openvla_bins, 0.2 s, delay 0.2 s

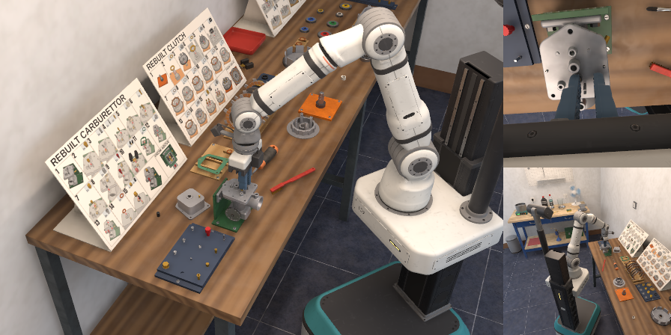R -18 41 1685, -2 76 65, 42 -58 70, 14. Base. Camera 2119, 0 -75 -66

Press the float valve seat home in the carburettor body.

125 122 118 129 126 130 33 128 128 128
